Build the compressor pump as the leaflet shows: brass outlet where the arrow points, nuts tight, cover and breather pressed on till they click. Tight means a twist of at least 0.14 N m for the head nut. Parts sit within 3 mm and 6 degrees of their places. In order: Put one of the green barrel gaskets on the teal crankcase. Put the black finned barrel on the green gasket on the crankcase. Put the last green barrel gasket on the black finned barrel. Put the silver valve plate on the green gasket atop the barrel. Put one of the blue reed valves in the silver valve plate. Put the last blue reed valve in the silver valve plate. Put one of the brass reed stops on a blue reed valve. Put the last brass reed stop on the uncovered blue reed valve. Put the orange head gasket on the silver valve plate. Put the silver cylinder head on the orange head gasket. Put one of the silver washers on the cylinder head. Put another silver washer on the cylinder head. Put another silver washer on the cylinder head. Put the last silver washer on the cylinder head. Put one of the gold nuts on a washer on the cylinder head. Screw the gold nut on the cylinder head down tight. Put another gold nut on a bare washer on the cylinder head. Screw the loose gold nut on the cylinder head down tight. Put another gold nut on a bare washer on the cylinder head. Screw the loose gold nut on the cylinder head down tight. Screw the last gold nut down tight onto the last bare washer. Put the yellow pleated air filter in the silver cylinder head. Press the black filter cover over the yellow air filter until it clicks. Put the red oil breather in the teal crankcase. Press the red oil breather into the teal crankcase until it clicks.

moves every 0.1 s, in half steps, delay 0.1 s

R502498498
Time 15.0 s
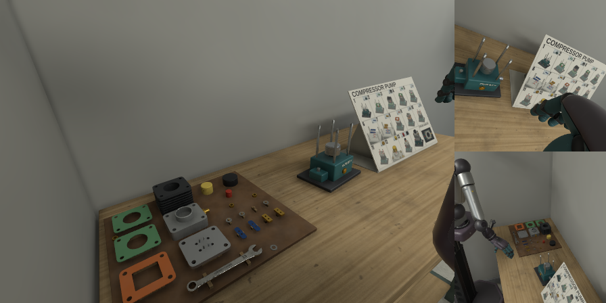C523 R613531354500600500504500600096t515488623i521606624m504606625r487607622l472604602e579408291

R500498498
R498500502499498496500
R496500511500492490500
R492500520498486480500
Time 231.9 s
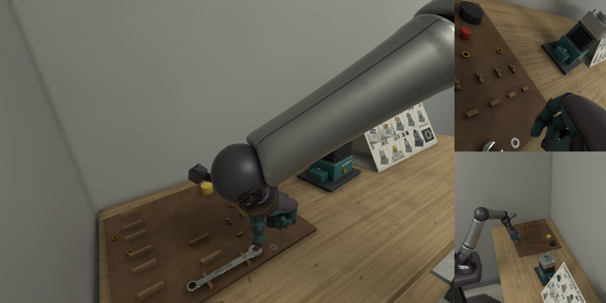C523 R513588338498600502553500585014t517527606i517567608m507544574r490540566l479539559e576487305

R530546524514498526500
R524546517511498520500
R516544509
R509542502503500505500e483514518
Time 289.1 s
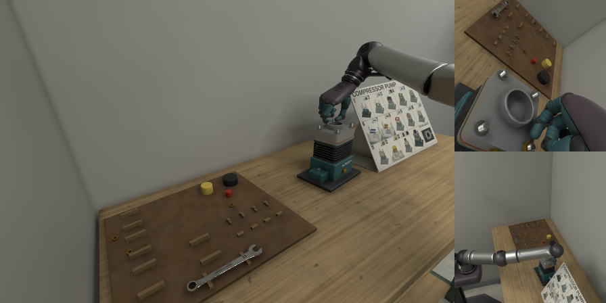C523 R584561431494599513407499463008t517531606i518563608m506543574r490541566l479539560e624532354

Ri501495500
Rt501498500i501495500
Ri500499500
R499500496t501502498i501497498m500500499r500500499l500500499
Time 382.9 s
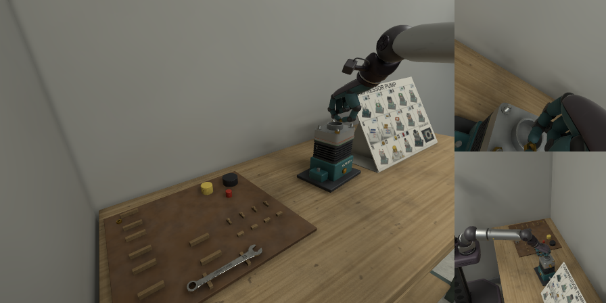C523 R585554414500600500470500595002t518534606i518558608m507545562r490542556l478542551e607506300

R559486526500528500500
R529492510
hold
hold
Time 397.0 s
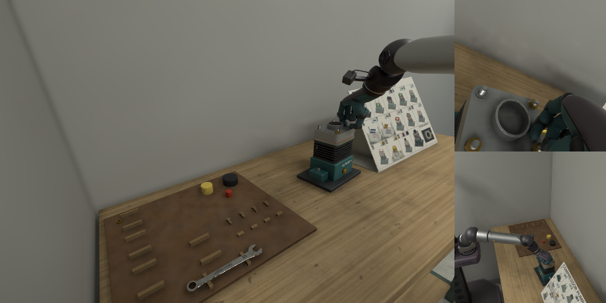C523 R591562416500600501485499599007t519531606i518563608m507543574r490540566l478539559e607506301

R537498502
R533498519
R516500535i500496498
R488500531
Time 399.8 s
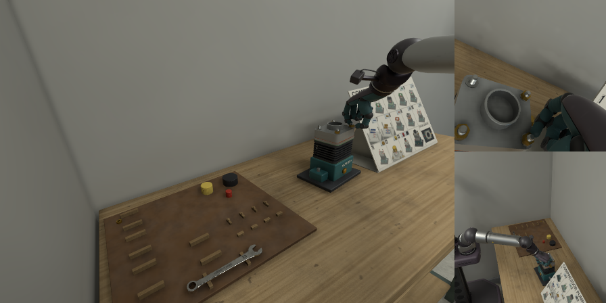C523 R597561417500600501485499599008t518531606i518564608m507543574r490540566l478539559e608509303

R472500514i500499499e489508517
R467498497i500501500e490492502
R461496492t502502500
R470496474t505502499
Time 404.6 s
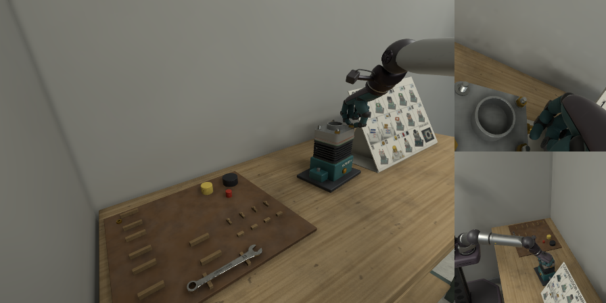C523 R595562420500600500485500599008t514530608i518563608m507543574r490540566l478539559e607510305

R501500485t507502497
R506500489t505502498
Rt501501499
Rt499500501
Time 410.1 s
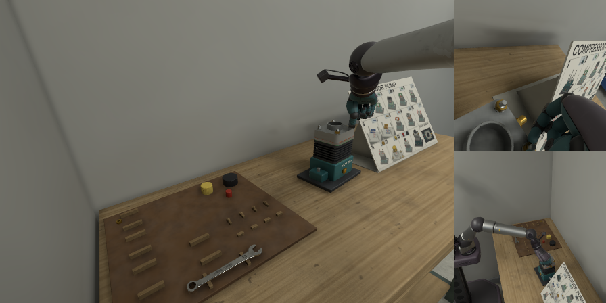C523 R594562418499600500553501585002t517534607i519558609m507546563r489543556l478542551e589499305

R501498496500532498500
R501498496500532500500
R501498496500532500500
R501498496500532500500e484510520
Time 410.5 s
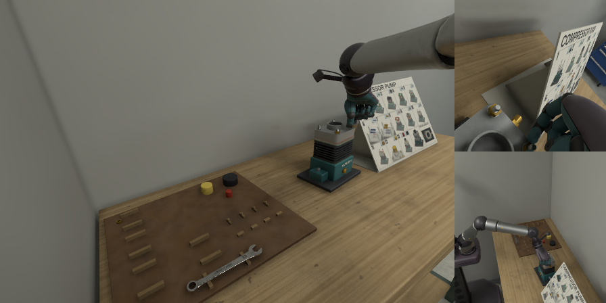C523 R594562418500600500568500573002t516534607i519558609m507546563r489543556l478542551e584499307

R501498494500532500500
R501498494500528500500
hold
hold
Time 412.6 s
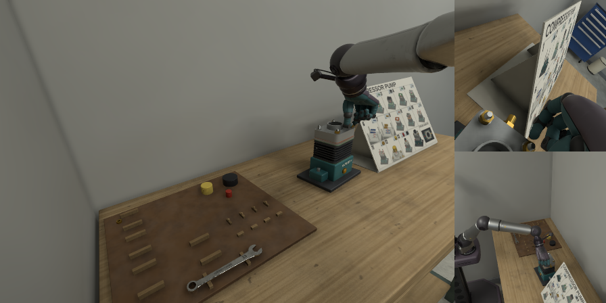C523 R594562418500600500581500559007t517531606i518563608m507544574r490540564l478540558e580501311

hold
R500498498500496500500l501499501
R500498498500474500500
R502498498500450500500
R503498497500430500500
R502498500502424500500
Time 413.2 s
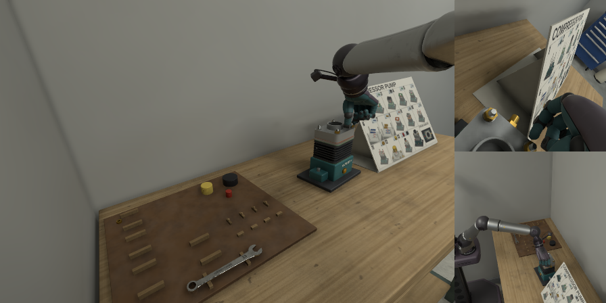C523 R594562418500600499573501568007t517531606i518563608m507544574r490540566l479539560e583500309

R500498500502422500500e571506470
R500498500502422500500
R500498500500420502500
R500498500500420502500
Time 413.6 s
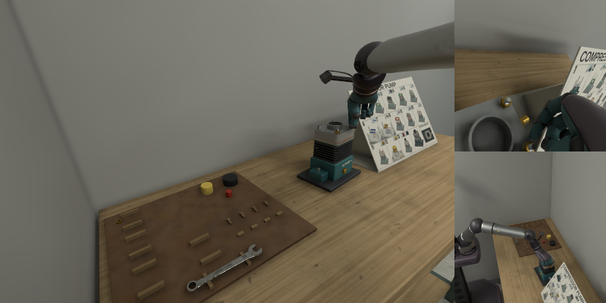C523 R594562418501600499530500595007t517531606i518563608m507544574r490540566l479539560e597501303

R500496500500422502500
R500498498502426502500
R500496498502448502500
hold
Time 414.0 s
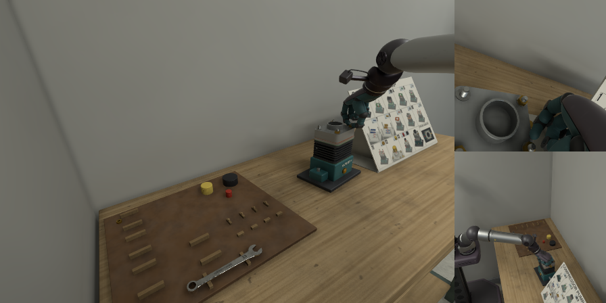C523 R594562418500600500491501600007t517531606i518563608m507544574r490540566l479539560e605507303

R500498498500490500500
hold
R499500496
hold
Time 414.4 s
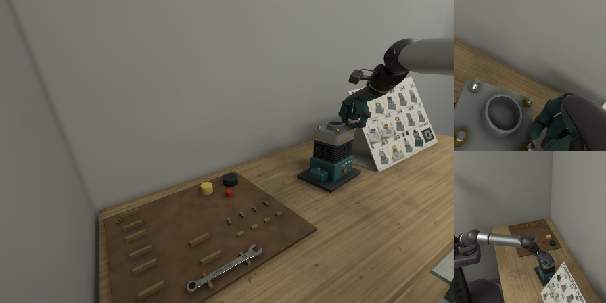C523 R594562419500600500478500598007t517531606i518563608m507544574r490540566l479539560e608510304

Rt500505500i500495500
hold
Ri500494500
R500498498t500498500i500494500
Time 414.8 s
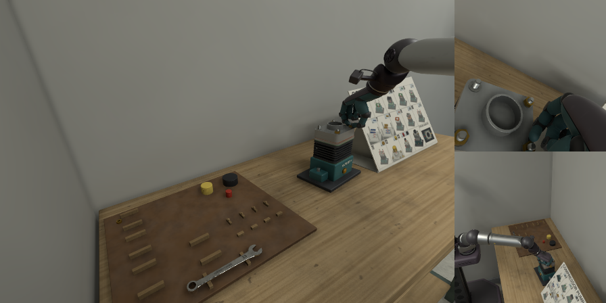C523 R594562418500600500478500598003t517534607i518559608m507544574r490540566l479539560e608510304

Rt501503497i501495497
Rt502514491i503487490m500500497r500501498l500500498
Rt503523485i505480483r500500497
Rt503524484i505478482m500500497r500500497l501500497
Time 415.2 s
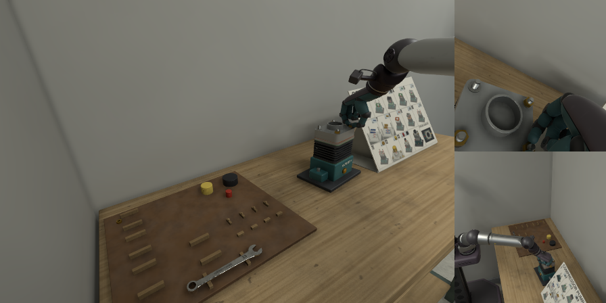C523 R594562419500600500478500598002t518534606i519557608m507544572r490540565l479539559e608510304

R497498497500506500500t503526483i505476481m500500497r500500497
R497498497500516500500m500500497r500500497l501501497
R497498497500524500500m500500497r500500497
R497498497500528500500m500500497r500500497l500500498
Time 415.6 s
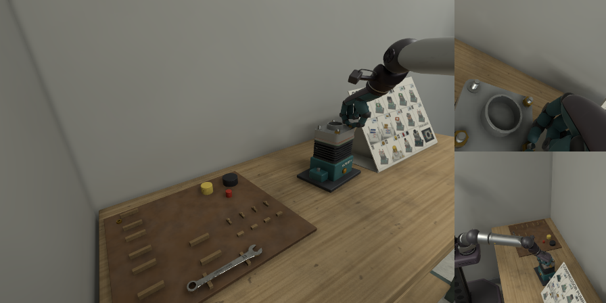C523 R594562418500600500483500599001t517535606i519558609m507544568r490540561l479540555e607509303

R499498496502530500500m500500497r500501497l500500498
R499498496500532500500e478478495
R499498496500532500500m500500497r500501498l500501498
R499500496500532500500
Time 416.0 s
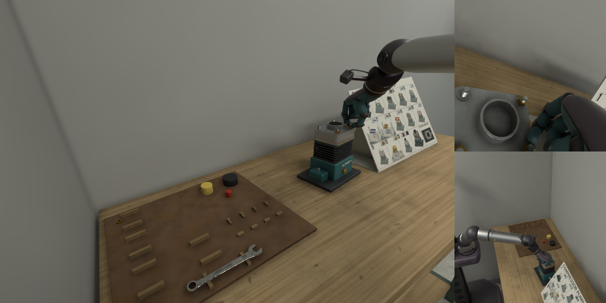C523 R594562418500600500498500600001t515535607i519558609m507544565r490541558l479540553e604505302

R501500496500532498500
R501500496500532498500t507525482m500501499r499501499l500501499
R501500496500532500500
R501500496500532500500
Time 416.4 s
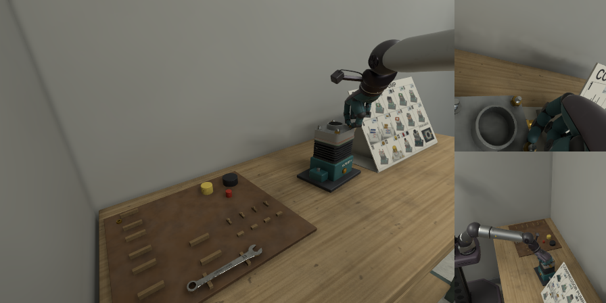C523 R594562418500600500516500599002t513535607i519558609m507544563r490541557l478541552e599502302

R501500496500532500500t509525482i505475479r500502499
R503500495500532498500
R503500495500532498500
R503500495500534498500
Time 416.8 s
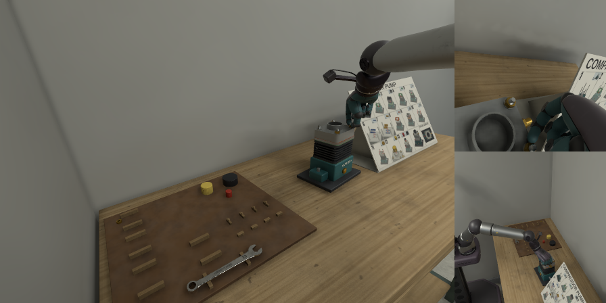C523 R594562418500600500533500594002t511535607i519559609m507545562r490543556l478541551e594500303

R503500495500528500500
Rt512525481
hold
R505500495500504500500
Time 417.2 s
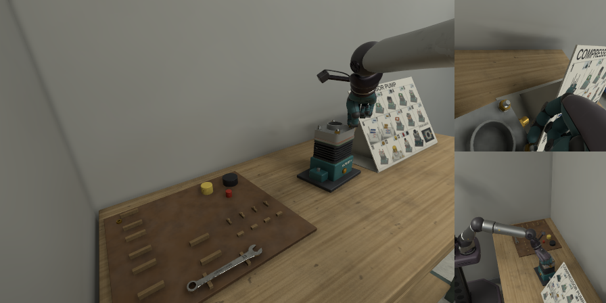C523 R593562418500600500547500588002t510535607i519558609m507545562r490543556l478541551e589499304

Rt513526481i505475479
hold
Rt511520487i503479485
Rt505507497i501492496
Rt500499500i500501500
Rt500497500i500503500
Rt499494501i499506500
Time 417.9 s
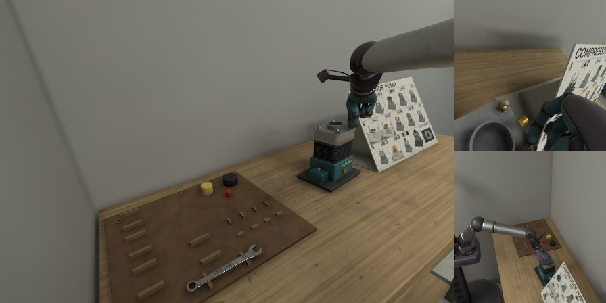C523 R594561418500600500548500587002t511535607i520558609m507545562r490543556l478541551e589499304

Rt503495500i499506499m500499505r500498504l500500503
Rt505498500i498503499m500499506l500499503
Rt506501500i499500499m500500506r500498507l501498506
Rm500500506r500500504
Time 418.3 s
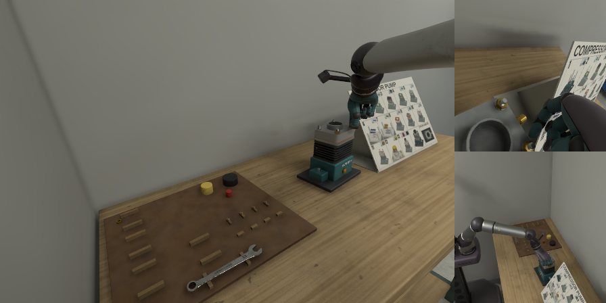C523 R594562418500600500549500587010t514529607i518565609m507544568r490541559l478541554e589499304

Rt502501499m500500505r500500504l500500503
Rm500500504l500500502
Ri500499500r500500502
hold
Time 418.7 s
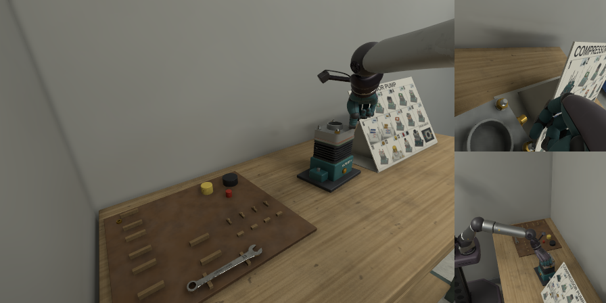C523 R594562418500600500549500587008t517531606i518564608m507544573r490541564l478540558e589499304

Rr500499501l501500501
Rr500499501
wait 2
R499498496500474500500
R500498498500446500500e554514486
R502498498500426500500
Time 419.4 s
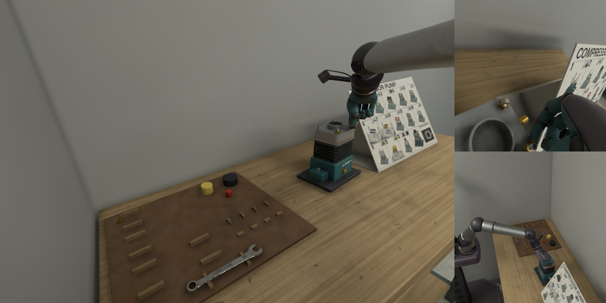C523 R594562418500600500543500590008t517531606i518563608m507544574r490540566l479539559e589499304

R502496500502420500500
R500498500502418500500
R500496500502422502500
R500498498500444502500
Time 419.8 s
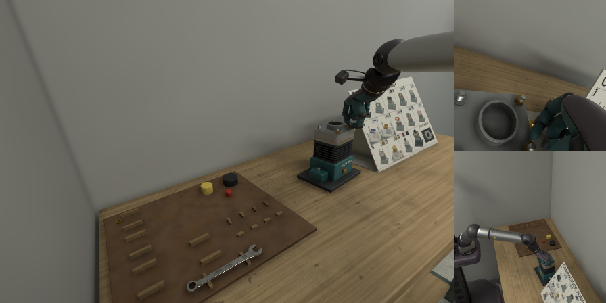C523 R594562418501600500497500600008t517531606i518563608m507544574r490540566l479539559e602504302

R502498498
Re513514503
hold
hold
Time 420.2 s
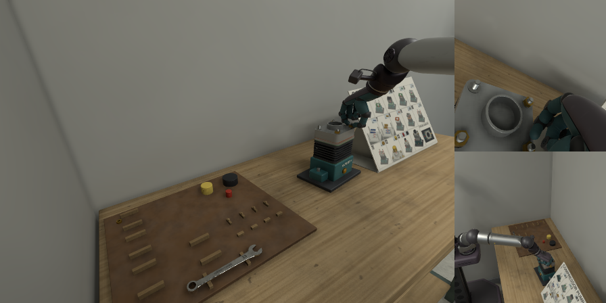C523 R594562418500600500479500598008t517531606i518563608m507544574r490540566l479539559e608510304

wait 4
R498498498
hold
hold
R497498497
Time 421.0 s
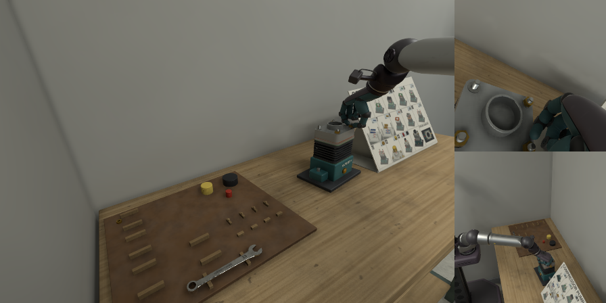C523 R594562418500600500479500598008t517531606i518563608m507544574r490540566l479539559e609510304

hold
hold
hold
Rt500504501i500495500
hold
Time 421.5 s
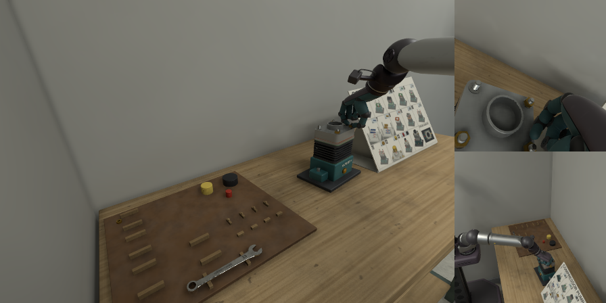C523 R594562418500600500479500598007t517531606i518563608m507544574r490540566l479539559e608510304

Rt501504500i501494499
Rt501498500i501494500
Rt501502498i501496498
Rt502513492i503487491m500500498r500500498l500500498
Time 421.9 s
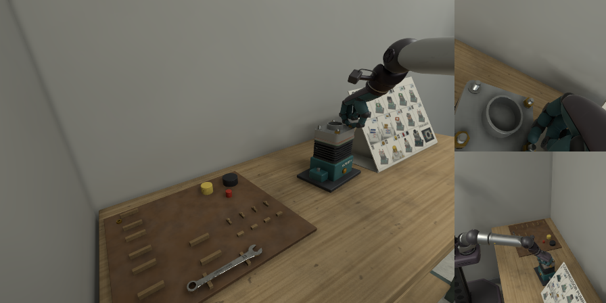C523 R594562419500600500479500598003t518532607i519557609m507544574r490540566l479539559e608510304

Rt503523486i505481484m500500497r500500497
Rt503525484i505478482m500500497r500500497l500500497
R501498496502506500500t504526483i506476481m500500497r500500497
R502498498502516500500m500500497r500500497l501501498
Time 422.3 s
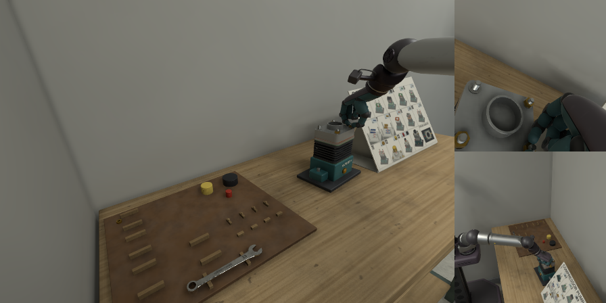C523 R594562418500600500479500598002t518534606i519557608m507544571r490540563l479540557e608510304

R502500498502524500500m500500497r500500497l501501498
R502500498500528498500m500500497r500500497l500501498
R503500497500530498500
R503500497500532500500m500500497r500501497l500500498
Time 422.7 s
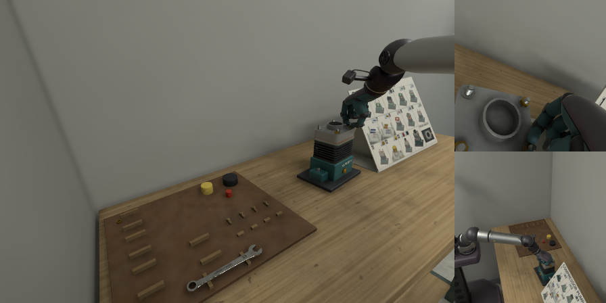C523 R594562418500600500492500600001t516534607i519557609m507544567r490540559l479541554e606507303

R503500497500532500500
R503500497500532500500i506475480m500500497l500501498
R503500497500532500500
R505500497500534500500m500501498r499501499l500501499
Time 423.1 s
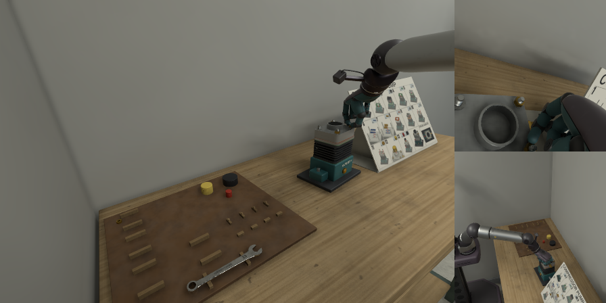C523 R593562418500600500510500600002t514534607i519558609m507544564r490541557l478541552e601503302

R505500497500534500500
R505500495500534498500
R507500494500532498500i506475479r500502499
R507500494500532498500e473494506
